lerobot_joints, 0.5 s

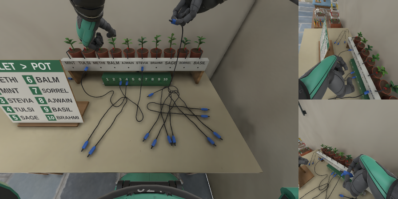R joints 107 48 -80 82 -64 57 -152, 592 -92 376, -17 64 -75, 95 31 6, 2, tips 19 33 107, 18 56 109, 7 45 62, -10 43 56, -22 42 50. L joints 133 42 -105 111 -102 95 -9, 543 156 341, 64 -28 -72, -5 -94 33, 14, tips 17 -27 106, 18 -67 107, 6 -43 74, -10 -40 66, -22 -39 59. Torso joints 242. Base. Head 0 43. Camera 137 0 490, 64 0 -77, 0 -100 0
{"right_j1.pos": 107.4, "right_j2.pos": 47.7, "right_j3.pos": -80.1, "right_j4.pos": 82.3, "right_j5.pos": -63.7, "right_j6.pos": 56.7, "right_j7.pos": -152.5, "right_grip.pos": 2, "right_thumb_x.pos": 18.6, "right_thumb_y.pos": 33.3, "right_thumb_z.pos": 107.3, "right_index_x.pos": 18.3, "right_index_y.pos": 55.8, "right_index_z.pos": 109.5, "right_middle_x.pos": 6.6, "right_middle_y.pos": 44.8, "right_middle_z.pos": 62.4, "right_ring_x.pos": -9.8, "right_ring_y.pos": 43.1, "right_ring_z.pos": 55.9, "right_little_x.pos": -22.2, "right_little_y.pos": 41.8, "right_little_z.pos": 50.4, "left_j1.pos": 132.8, "left_j2.pos": 42.5, "left_j3.pos": -104.7, "left_j4.pos": 111.4, "left_j5.pos": -102.2, "left_j6.pos": 95.4, "left_j7.pos": -9.3, "left_grip.pos": 14, "left_thumb_x.pos": 17.0, "left_thumb_y.pos": -26.7, "left_thumb_z.pos": 106.2, "left_index_x.pos": 17.5, "left_index_y.pos": -67.4, "left_index_z.pos": 107.5, "left_middle_x.pos": 6.4, "left_middle_y.pos": -43.5, "left_middle_z.pos": 74.2, "left_ring_x.pos": -10.1, "left_ring_y.pos": -40.0, "left_ring_z.pos": 66.0, "left_little_x.pos": -21.6, "left_little_y.pos": -39.4, "left_little_z.pos": 59.3, "t1.pos": 242.4, "forward.pos": 0.0, "left.pos": 0.0, "turn_left.pos": 0.0, "pan.pos": 0.1, "tilt.pos": 42.9}

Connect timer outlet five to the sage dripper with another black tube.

{"right_j1.pos": 114.2, "right_j2.pos": 42.6, "right_j3.pos": -75.8, "right_j4.pos": 73.9, "right_j5.pos": -63.0, "right_j6.pos": 63.4, "right_j7.pos": -149.6, "right_grip.pos": 0, "right_thumb_x.pos": 19.3, "right_thumb_y.pos": 46.2, "right_thumb_z.pos": 100.4, "right_index_x.pos": 21.5, "right_index_y.pos": 43.8, "right_index_z.pos": 101.5, "right_middle_x.pos": 6.6, "right_middle_y.pos": 44.8, "right_middle_z.pos": 62.4, "right_ring_x.pos": -10.0, "right_ring_y.pos": 42.5, "right_ring_z.pos": 55.5, "right_little_x.pos": -22.0, "right_little_y.pos": 41.7, "right_little_z.pos": 50.3, "left_j1.pos": 132.8, "left_j2.pos": 42.8, "left_j3.pos": -104.8, "left_j4.pos": 111.8, "left_j5.pos": -102.3, "left_j6.pos": 95.5, "left_j7.pos": -9.0, "left_grip.pos": 14, "left_thumb_x.pos": 17.0, "left_thumb_y.pos": -26.5, "left_thumb_z.pos": 106.0, "left_index_x.pos": 17.5, "left_index_y.pos": -67.2, "left_index_z.pos": 107.4, "left_middle_x.pos": 6.3, "left_middle_y.pos": -43.7, "left_middle_z.pos": 73.7, "left_ring_x.pos": -10.2, "left_ring_y.pos": -39.9, "left_ring_z.pos": 65.9, "left_little_x.pos": -21.2, "left_little_y.pos": -39.4, "left_little_z.pos": 59.1, "t1.pos": 242.4, "forward.pos": 0.0, "left.pos": -0.1, "turn_left.pos": 0.0, "pan.pos": 0.0, "tilt.pos": 42.9}
